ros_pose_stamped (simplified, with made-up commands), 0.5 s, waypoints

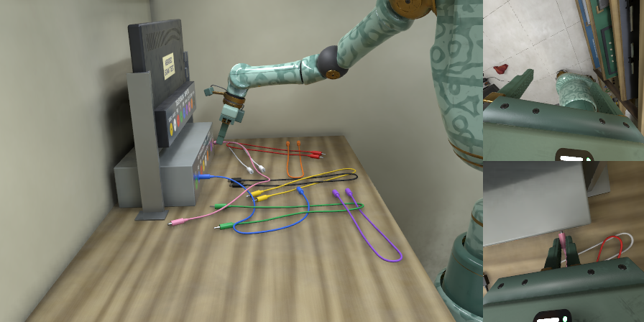R 109 -824 835, 22 -30 -93, -80 -61 1, 11. L 461 243 885, 0 0 -100, 0 -100 0, 110. Base. Camera 1176 181 1230, -72 -62 -31, -64 77 -5
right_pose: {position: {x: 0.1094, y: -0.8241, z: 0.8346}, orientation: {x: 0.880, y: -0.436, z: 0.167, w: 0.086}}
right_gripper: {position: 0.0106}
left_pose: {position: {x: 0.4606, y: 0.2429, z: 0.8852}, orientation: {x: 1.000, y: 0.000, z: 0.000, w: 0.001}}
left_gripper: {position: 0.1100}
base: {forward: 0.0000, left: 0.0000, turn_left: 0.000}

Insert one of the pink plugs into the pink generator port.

right_pose: {position: {x: 0.1147, y: -0.8317, z: 0.8352}, orientation: {x: 0.879, y: -0.436, z: 0.172, w: 0.089}}
right_gripper: {position: 0.0004}
left_pose: {position: {x: 0.4610, y: 0.2419, z: 0.8853}, orientation: {x: 1.000, y: 0.000, z: 0.000, w: 0.000}}
